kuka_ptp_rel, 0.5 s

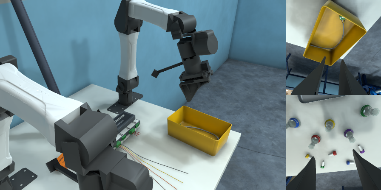R joints 2 23 77 78 91 -1, 398 -294 118, 3 -2 -100, -5 100 -3, 75. L joints 12 3 93 64 98 21, 383 241 161, 36 7 -93, -19 98 0, 31. Camera 662 -496 606, -47 73 -50, 84 54 0

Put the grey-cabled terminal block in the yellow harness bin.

END
